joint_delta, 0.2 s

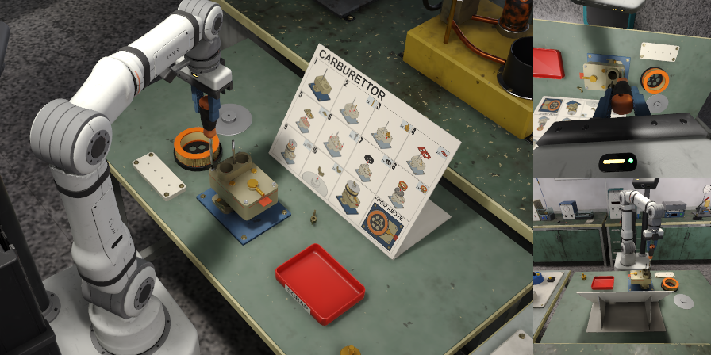R joints -27 -8 107 0 82 -166, 373 159 281, -1 -1 -100, -23 97 0, 31. Torso joints 352. Base. Camera -184 -829 1292, 40 55 -73, 81 -58 0

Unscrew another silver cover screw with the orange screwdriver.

R499501495502504730469 B500500500
